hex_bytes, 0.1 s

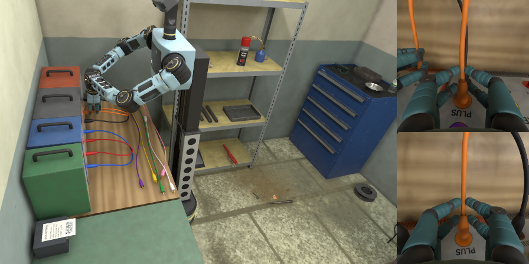R -518 983 1463, 2 99 -10, 32 -10 -94, 5, tips 18 -9 131, 19 12 131, -19 15 131, -19 -13 130. L -492 923 1337, -10 99 7, 32 10 -94, 4, tips 19 9 130, 19 -11 130, -19 -15 130, -19 15 130. Base. Camera 1916, 8 60 80, 99 -13 0

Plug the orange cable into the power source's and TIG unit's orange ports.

7DF8007FA800800800FFF800800800800800800800800800800800800803807800800800800FFF800800800800800800800800800800800800800800800
